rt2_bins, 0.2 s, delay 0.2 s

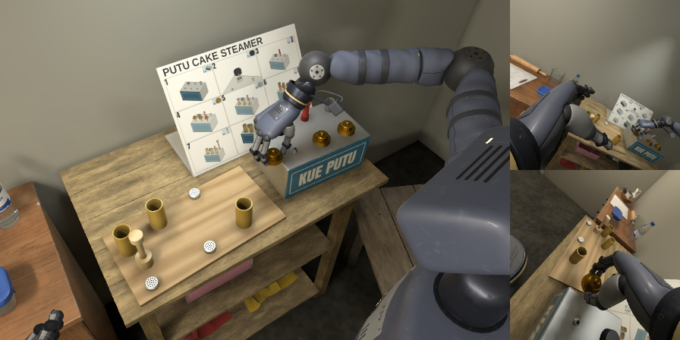R 490 -262 154, 1 0 -100, 37 93 0, 38, tips 15 19 124, 24 72 125, 7 73 125, -10 42 56, -22 42 51. L 349 292 401, 22 -92 -32, -97 -18 -15, 96, tips 15 12 123, 21 -106 124, 4 -106 125, -13 -107 122, -28 -104 102. Camera 133 315 859, 38 -54 -75, -80 -59 2

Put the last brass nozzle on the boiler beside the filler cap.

0 123 112 126 129 128 145 192 128 128 128 128 128 128 128 128 128 128 128 128 128 128 128 128 128 128 128 128 128 0 128 128 128 128 128 128 128 128 128 128 128 128 128 128 128
